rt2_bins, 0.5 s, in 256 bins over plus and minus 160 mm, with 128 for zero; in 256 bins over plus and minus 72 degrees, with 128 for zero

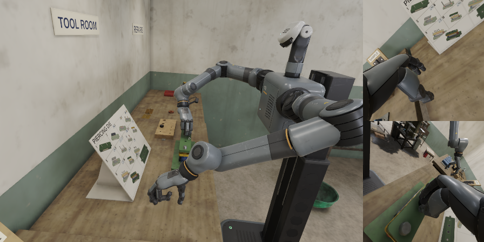R 491 -68 140, -1 4 -100, -30 95 4, 17, tips 12 30 123, 25 61 125, 6 65 125, -13 40 61. L 519 420 113, 0 0 -100, -100 -4 0, 65, tips 17 -6 123, 27 -87 125, 6 -87 125, -13 -40 66. Base. Camera 451 977 633, 7 -92 -38, -99 -10 6

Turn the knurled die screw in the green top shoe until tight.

0 127 128 128 127 129 119 250 129 130 126 128 128 127 128 126 127 128 129 127 128 128 128 128 128 128 82 128 128 128 128 128 128 128 128 128 128 128 128 128 128 128
